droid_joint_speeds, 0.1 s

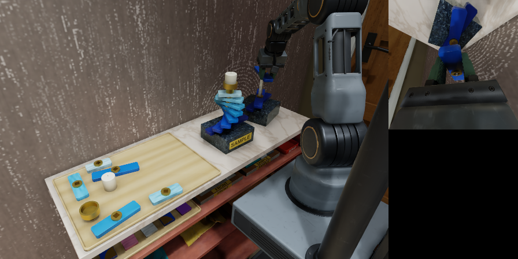R joints 36 20 98 1 46 -1, 474 -298 216, 24 -16 -96, 59 81 1, 35. Torso joints 451. Base. Camera -124 563 581, 66 -53 -53, -63 -78 -1

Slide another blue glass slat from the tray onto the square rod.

[0.00, 0.19, 0.18, 0.01, -0.36, -0.01, 1.00, 0.000, 0.000, 0.000, 0.00]
